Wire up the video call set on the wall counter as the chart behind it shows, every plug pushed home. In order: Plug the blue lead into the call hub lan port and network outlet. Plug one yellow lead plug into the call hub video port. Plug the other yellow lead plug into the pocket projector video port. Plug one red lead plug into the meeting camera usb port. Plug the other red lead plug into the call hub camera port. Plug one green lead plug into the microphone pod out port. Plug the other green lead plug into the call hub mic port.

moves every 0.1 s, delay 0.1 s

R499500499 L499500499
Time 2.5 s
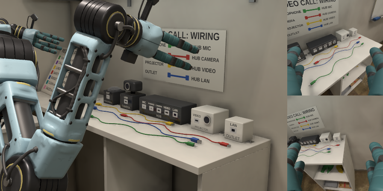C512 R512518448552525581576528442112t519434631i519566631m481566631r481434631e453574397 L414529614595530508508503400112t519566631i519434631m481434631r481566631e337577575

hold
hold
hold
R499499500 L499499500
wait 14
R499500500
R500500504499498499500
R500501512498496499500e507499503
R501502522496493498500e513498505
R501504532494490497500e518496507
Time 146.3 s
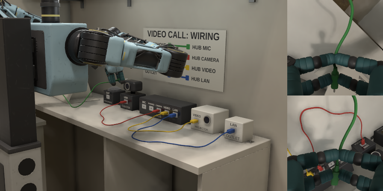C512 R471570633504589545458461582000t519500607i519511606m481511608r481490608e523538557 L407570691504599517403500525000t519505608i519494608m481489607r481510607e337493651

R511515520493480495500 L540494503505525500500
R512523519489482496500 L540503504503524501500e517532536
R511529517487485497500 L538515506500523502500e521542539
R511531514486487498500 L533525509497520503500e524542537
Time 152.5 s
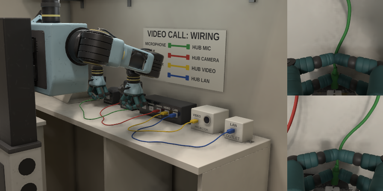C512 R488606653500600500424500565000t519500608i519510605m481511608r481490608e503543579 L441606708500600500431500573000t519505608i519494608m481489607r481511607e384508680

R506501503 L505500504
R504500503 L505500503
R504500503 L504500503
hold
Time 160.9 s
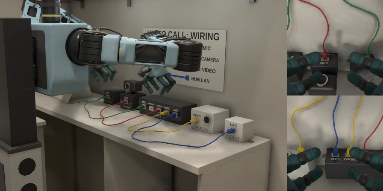C512 R520574603519596519431500572040t519472613i519528612m481528612r481472612e532529520 L455574676521597515433503574040t519528613i519472612m481472612r481528612e375486669

R528476445503503495500 L509477467504501494500
R523479454503502495500 L508480472503501495500
R519483463502502496500 L506484477502500496500
R513488474 L504488483501500497500
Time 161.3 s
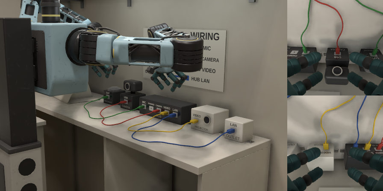C512 R527568589524595522432500574040t519472613i519528612m481528612r481472612e528526501 L457568667526595519434503575040t519528613i519472612m481472612r481528612e374483667

R508493484
R503496493500501499500
L500499499
hold
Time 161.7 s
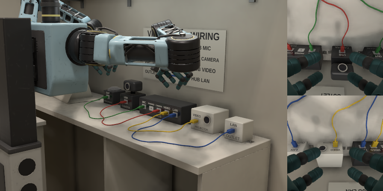C512 R530565584526594522433500575040t519472613i519528612m481528612r481472612e526526497 L458565664528594519434504575040t519528613i519472612m481472612r481528612e374482666

hold
R499500499
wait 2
R499500501
hold
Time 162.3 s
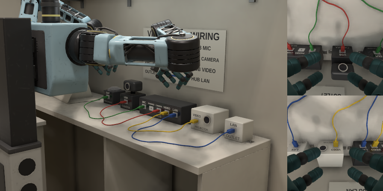C512 R530565584526594522434501575040t519472613i519528612m481528612r481472612e526526497 L459565664528594519434504575040t519528613i519472612m481472612r481528612e374482666

hold
hold
hold
hold
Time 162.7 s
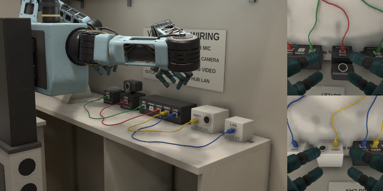C512 R530565584526594522434501575040t519472613i519528612m481528612r481472612e526526497 L459565664528594519434504575040t519528613i519472612m481472612r481528612e374482666

hold
hold
hold
hold
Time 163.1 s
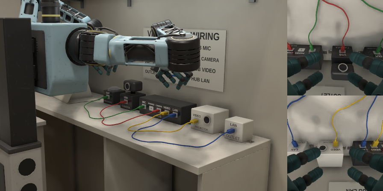C512 R530565584526594522434501575040t519472613i519528612m481528612r481472612e526526497 L459565664528594519434504575040t519528613i519472612m481472612r481528612e374482666

hold
hold
hold
hold
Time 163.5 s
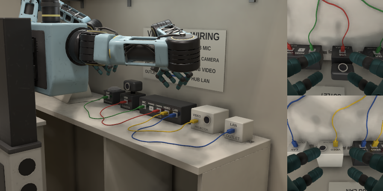C512 R530565584526594522434501575040t519472613i519528612m481528612r481472612e526526497 L459565664528594519434504575040t519528613i519472612m481472612r481528612e374482666

done
